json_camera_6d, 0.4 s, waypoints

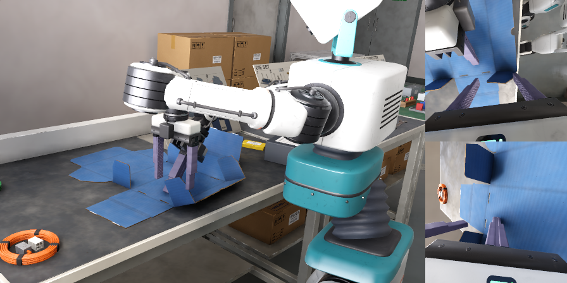R -126 138 1301, -42 88 -23, 42 41 81, 0. L -102 100 1200, -5 95 29, 80 22 -55, 98. Base. Camera 1350, 7 -95 -30
{"right": {"position": [-0.126, 0.138, 1.301], "rotation": [-0.807, -0.239, 0.540, 0.419, 0.412, 0.809], "gripper": 0.000}, "left": {"position": [-0.102, 0.100, 1.200], "rotation": [0.593, -0.207, 0.779, 0.804, 0.215, -0.555], "gripper": 0.098}, "base": [0.000, 0.000, 0.000]}

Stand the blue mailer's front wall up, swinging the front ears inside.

{"right": {"position": [-0.126, 0.155, 1.308], "rotation": [-0.807, -0.230, 0.544, 0.436, 0.390, 0.811], "gripper": 0.000}, "left": {"position": [-0.141, 0.081, 1.222], "rotation": [0.592, -0.208, 0.779, 0.803, 0.234, -0.548], "gripper": 0.097}, "base": [0.000, 0.000, 0.000]}
